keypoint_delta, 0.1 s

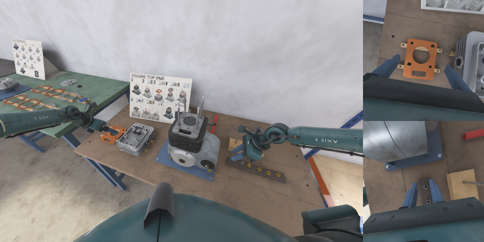R 251 506 309, -40 91 14, 32 -1 95, 29. L -420 499 472, 19 88 44, 91 1 -42, 110. Base. Head -7 43. Camera 581, 0 68 73, 100 0 0

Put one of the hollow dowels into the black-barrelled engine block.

R500499500 L498521500497497516491496500 B500500500 E501500
